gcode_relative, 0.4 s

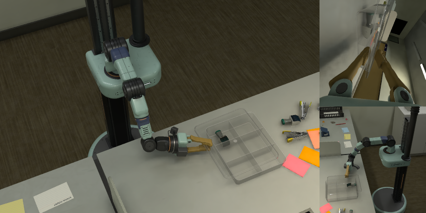R 483 185 58, 30 93 -21, 7 20 98, 12. Camera 1326 -342 1463, -59 24 -77, 40 91 -3

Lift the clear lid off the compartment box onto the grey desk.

G91 G1 X-0.2 Y0.6 Z4.7 A0.7 B-0.5 C0.0 S0.0
